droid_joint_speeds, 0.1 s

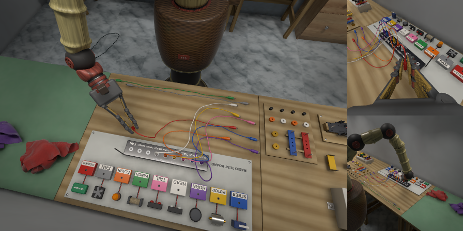R joints 32 42 19 98 80 50 27, 636 -130 121, 49 59 -65, 77 -64 0, 11. Torso joints 285. Base. Camera 817 69 680, -41 -9 -91, -18 98 -1

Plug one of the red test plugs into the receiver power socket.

[-0.36, -0.08, 0.46, 0.12, 1.84, 0.35, -0.81, 1.00, 0.000, 0.000, 0.000, 0.00]
